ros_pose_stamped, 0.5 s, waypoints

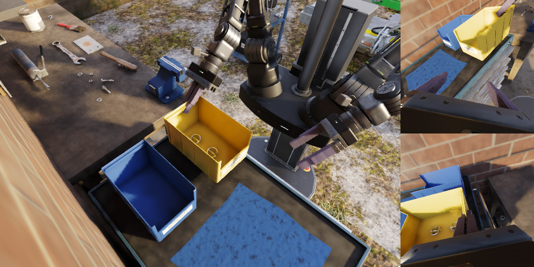R 535 -147 1093, 75 1 -66, 0 -100 -1, 3. L 412 211 1073, 66 -39 -64, -73 -54 -42, 110. Camera 899 321 1677, -43 -47 -77, -72 70 -2
right_pose: {position: {x: 0.5348, y: -0.1470, z: 1.0930}, orientation: {x: -0.912, y: 0.002, z: -0.410, w: 0.005}}
right_gripper: {position: 0.0028}
left_pose: {position: {x: 0.4125, y: 0.2109, z: 1.0735}, orientation: {x: -0.766, y: 0.482, z: -0.425, w: 0.010}}
left_gripper: {position: 0.1100}

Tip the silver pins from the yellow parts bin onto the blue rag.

right_pose: {position: {x: 0.5352, y: -0.1469, z: 1.0958}, orientation: {x: -0.910, y: 0.006, z: -0.415, w: 0.015}}
right_gripper: {position: 0.0000}
left_pose: {position: {x: 0.4125, y: 0.2109, z: 1.0734}, orientation: {x: -0.766, y: 0.482, z: -0.425, w: 0.010}}
